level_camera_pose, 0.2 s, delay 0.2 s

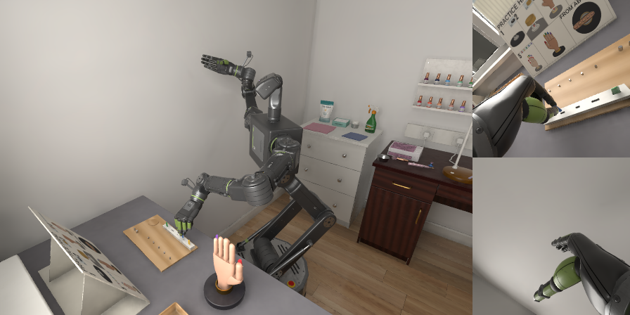R -133 117 1458, -74 -27 -61, -60 -13 79, 96, tips 15 -12 123, 21 106 124, 4 106 125, -13 107 122, -28 104 102. L -211 730 855, -9 99 -14, 56 17 81, 0, tips 15 -40 125, 17 -53 126, 6 -44 66, -10 -41 58, -21 -40 53. Base. Camera 789, 0 42 91, 100 -1 0
R467529615426473439440487579096t500500500i500500500m500500500r500500500l500500500 L447682464491599486556517581000t500500500i500500500m500500500r500500500l500500500 B500500500

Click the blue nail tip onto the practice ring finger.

L453670456491598485555518582000t501490497i502509496m500499497r500500499l500499498
